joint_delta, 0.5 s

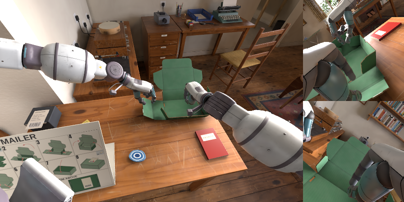R joints 78 33 -76 110 19 -48 49, 710 105 904, 31 23 -92, 72 58 39, 0, tips 22 47 152, 25 67 154, 8 54 92. L joints 116 73 -123 110 -51 20 119, 616 293 869, 12 -20 -97, -50 83 -23, 14, tips 21 -34 153, 23 -82 155, 9 -55 93. Torso joints 478. Base. Head 29 49. Camera 186 37 1438, 58 32 -75, 48 -88 0

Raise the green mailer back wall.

R552490449374669600370500t500497501i499504501m500500502 L504476486502491445539501t500500500i500500500m500500500 B500500500 E499499
